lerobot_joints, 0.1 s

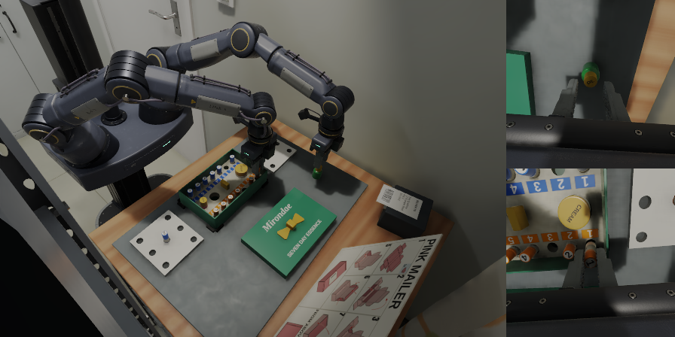R joints -35 69 3 53 -20 72 45, 529 139 81, 0 0 -100, 0 100 0, 15. L joints 6 60 4 41 -24 78 0, 661 292 85, 0 0 -100, 0 100 0, 33. Torso joints 474. Base. Camera 902 -371 784, -41 53 -75, 77 64 3
{"right_j1.pos": -35.3, "right_j2.pos": 68.6, "right_j3.pos": 2.9, "right_j4.pos": 53.1, "right_j5.pos": -19.7, "right_j6.pos": 71.6, "right_j7.pos": 44.9, "right_grip.pos": 13, "left_j1.pos": 6.5, "left_j2.pos": 60.0, "left_j3.pos": 3.7, "left_j4.pos": 40.8, "left_j5.pos": -23.9, "left_j6.pos": 78.1, "left_j7.pos": 0.2, "left_grip.pos": 30, "t1.pos": 474.4, "forward.pos": 0.0, "left.pos": 0.0, "turn_left.pos": 0.0}

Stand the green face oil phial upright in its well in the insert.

{"right_j1.pos": -35.2, "right_j2.pos": 68.9, "right_j3.pos": 2.9, "right_j4.pos": 53.3, "right_j5.pos": -19.7, "right_j6.pos": 71.0, "right_j7.pos": 44.9, "right_grip.pos": 11, "left_j1.pos": 7.1, "left_j2.pos": 61.1, "left_j3.pos": 3.5, "left_j4.pos": 41.9, "left_j5.pos": -23.9, "left_j6.pos": 75.9, "left_j7.pos": 0.4, "left_grip.pos": 30, "t1.pos": 474.4, "forward.pos": 0.0, "left.pos": 0.0, "turn_left.pos": 0.0}
